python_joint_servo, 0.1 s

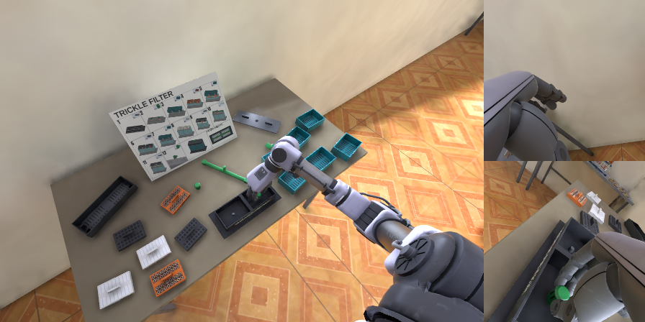R joints 0 34 102 72 -87 -71, 398 -336 816, 1 4 -100, 18 98 4, 13, tips 15 32 124, 22 61 125, 5 59 125, -12 43 56, -28 40 51. L joints 9 26 129 0 -86 23, 502 408 1070, 29 21 -93, -91 -25 -34, 96, tips 15 12 123, 26 -105 124, 5 -106 125, -16 -106 122, -40 -102 103. Torso joints 477. Base. Head -46 57. Camera 208 -50 1577, 38 -39 -84, -72 -70 0
right.servo_j([0.007, 0.602, 1.772, 1.260, -1.524, -1.237])
right.gripper.move(0.013)
right.move_thumb(0.015, 0.032, 0.124)
right.move_index(0.022, 0.061, 0.125)
right.move_middle(0.005, 0.059, 0.125)
right.move_ring(-0.012, 0.043, 0.056)
right.move_little(-0.028, 0.040, 0.051)
left.servo_j([0.160, 0.453, 2.251, -0.001, -1.503, 0.398])
left.gripper.move(0.096)
left.move_thumb(0.015, 0.012, 0.123)
left.move_index(0.026, -0.105, 0.124)
left.move_middle(0.005, -0.106, 0.125)
left.move_ring(-0.016, -0.106, 0.122)
left.move_little(-0.040, -0.102, 0.103)
torso.move(0.477)
base.move(0.000, 0.000, 0.000)
head.move(-0.801, 1.000)

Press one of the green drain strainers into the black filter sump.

right.servo_j([0.007, 0.593, 1.758, 1.252, -1.522, -1.250])
right.gripper.move(0.000)
right.move_thumb(0.019, 0.065, 0.109)
right.move_index(0.020, 0.042, 0.117)
right.move_middle(0.005, 0.044, 0.117)
right.move_little(-0.027, 0.040, 0.051)
left.servo_j([0.160, 0.452, 2.252, -0.002, -1.503, 0.398])
